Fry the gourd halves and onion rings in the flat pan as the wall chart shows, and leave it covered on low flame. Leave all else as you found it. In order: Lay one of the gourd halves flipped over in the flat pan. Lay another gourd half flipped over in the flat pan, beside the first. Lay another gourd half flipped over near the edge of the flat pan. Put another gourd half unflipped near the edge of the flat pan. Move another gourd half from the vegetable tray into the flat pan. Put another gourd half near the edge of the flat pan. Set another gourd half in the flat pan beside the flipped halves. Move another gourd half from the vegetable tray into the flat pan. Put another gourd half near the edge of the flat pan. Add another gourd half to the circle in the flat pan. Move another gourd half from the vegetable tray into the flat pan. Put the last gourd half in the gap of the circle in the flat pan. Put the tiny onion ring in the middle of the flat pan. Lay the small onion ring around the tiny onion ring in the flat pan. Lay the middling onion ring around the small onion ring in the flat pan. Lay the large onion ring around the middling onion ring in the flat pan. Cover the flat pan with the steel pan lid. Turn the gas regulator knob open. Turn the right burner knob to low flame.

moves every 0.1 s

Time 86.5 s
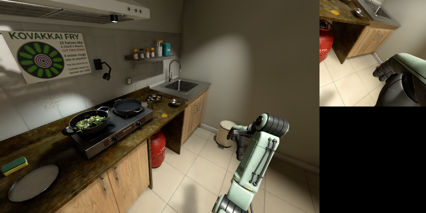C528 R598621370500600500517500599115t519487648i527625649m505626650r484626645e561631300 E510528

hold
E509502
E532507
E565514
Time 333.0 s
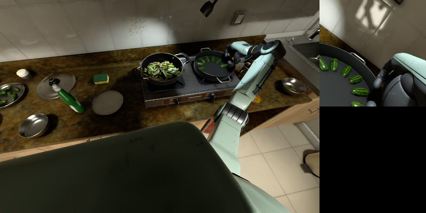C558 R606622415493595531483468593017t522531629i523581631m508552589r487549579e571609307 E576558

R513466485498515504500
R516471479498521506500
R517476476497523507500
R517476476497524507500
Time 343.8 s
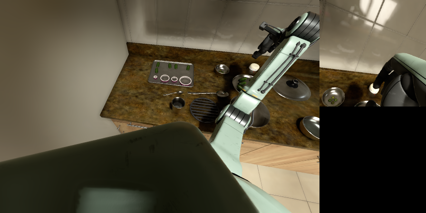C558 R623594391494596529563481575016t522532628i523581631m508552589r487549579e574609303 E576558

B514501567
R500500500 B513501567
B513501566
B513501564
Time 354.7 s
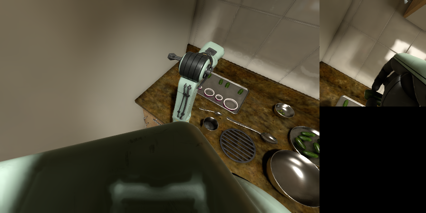C558 R553594370521588543560454565009t522536629i524574631m508554576r487552567e523641299 E576558

R501500499 B495500469
B495500463
B494500458
R501500500 B493500453
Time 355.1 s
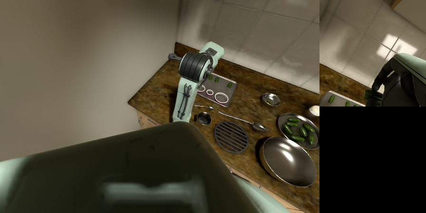C558 R553594369521588543560454565009t522536629i524574631m508554576r487552567e523641299 E576558

B492500448
B491500443
R501499499 B491500439
B491501436
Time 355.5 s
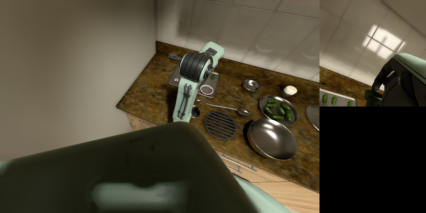C558 R553594369521588543560454565009t522536629i524574631m508554576r487552567e523641300 E576558

B490501435
R500500500 B490501434
B490501433
B490501432
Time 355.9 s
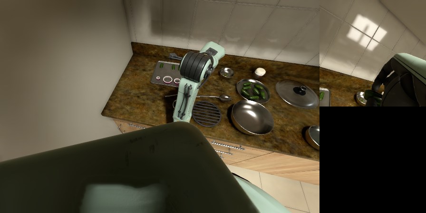C558 R553594369521588543560454565009t522536629i524574631m508554576r487552567e523641300 E576558

B490501433
B490501434
B490501437
B491501439
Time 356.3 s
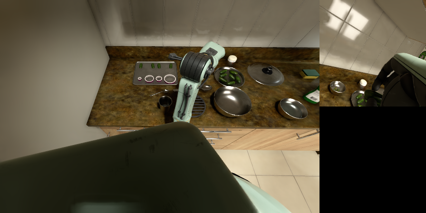C558 R553594369521588543560454565009t522536629i524574631m508554576r487552567e523641300 E576558

B491500442
B492500446
B493500450
B493500455
